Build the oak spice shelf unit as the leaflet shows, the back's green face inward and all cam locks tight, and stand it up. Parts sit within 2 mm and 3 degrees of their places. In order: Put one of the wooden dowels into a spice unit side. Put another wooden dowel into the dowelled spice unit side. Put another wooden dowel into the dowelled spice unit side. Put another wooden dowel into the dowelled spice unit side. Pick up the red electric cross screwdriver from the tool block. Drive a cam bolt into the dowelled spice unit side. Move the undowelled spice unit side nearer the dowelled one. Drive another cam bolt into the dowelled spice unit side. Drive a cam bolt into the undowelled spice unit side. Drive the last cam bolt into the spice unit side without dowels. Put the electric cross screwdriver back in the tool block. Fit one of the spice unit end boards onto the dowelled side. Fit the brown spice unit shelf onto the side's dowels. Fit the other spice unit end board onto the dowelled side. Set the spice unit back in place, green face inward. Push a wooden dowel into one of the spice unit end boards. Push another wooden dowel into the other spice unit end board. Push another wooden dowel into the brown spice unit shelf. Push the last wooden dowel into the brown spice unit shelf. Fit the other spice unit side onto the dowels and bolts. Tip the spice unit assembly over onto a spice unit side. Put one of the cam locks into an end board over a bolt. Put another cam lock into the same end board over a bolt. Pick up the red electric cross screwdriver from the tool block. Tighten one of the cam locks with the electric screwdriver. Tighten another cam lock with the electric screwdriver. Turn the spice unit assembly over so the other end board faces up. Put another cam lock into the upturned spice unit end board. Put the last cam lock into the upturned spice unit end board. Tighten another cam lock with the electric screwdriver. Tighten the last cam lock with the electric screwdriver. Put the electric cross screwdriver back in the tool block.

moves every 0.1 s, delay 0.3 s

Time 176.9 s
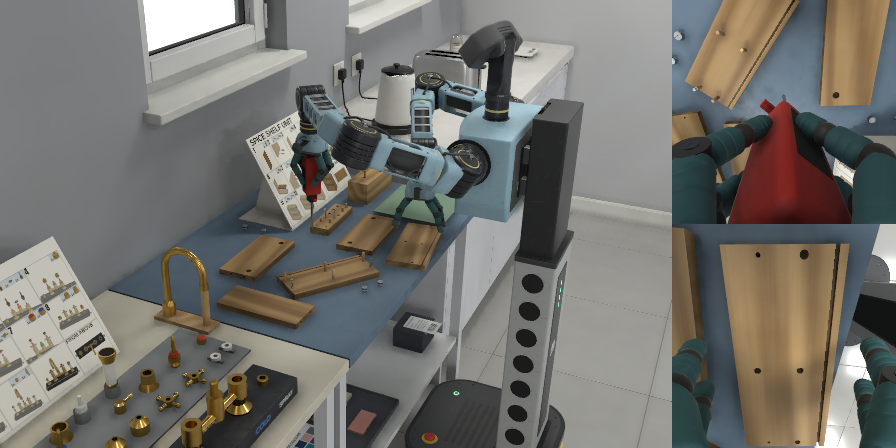C525 R558745768500600500595500469112t519434631i519566631m481566631r481434631e571669840 L484700746500600501411499545016t521516629i519484629m481484629r481519630e511650673

L521494570e508498566
L520494568e512501566
L519495562e515504562
L516496552e516506552
L513500538e513507539
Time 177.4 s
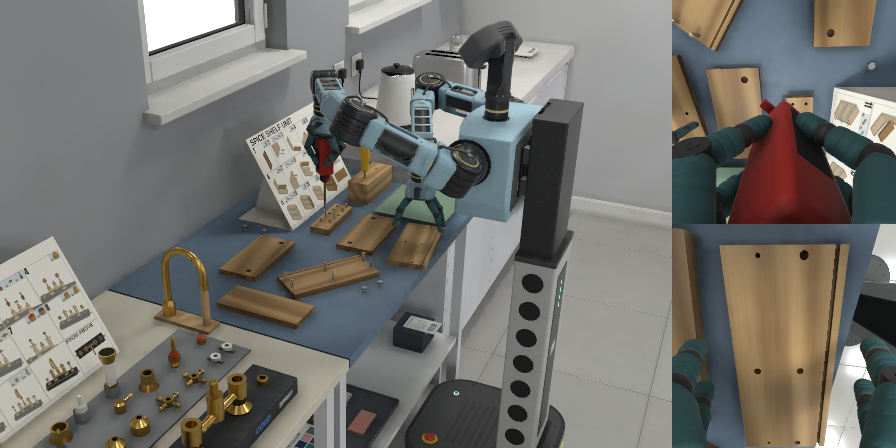C525 R558745768500600500595500469112t519434631i519566631m481566631r481434631e571669840 L492698775500600501411500545016t521516629i519484629m481484629r481519630e511646700

L508506523e508507523
L504512511
L501515503
L501513500
L501508499
